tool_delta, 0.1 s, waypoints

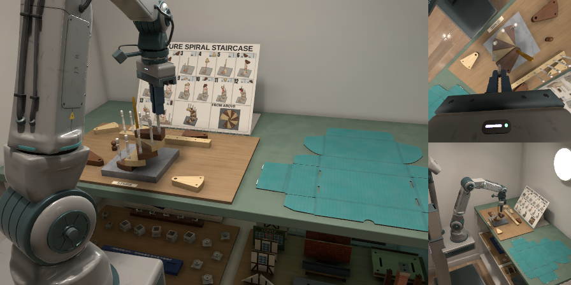R -154 329 878, -4 100 -1, -63 -1 78, 6. Camera 511, -1 44 90, 100 3 0

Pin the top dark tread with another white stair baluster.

R500501504500499500499
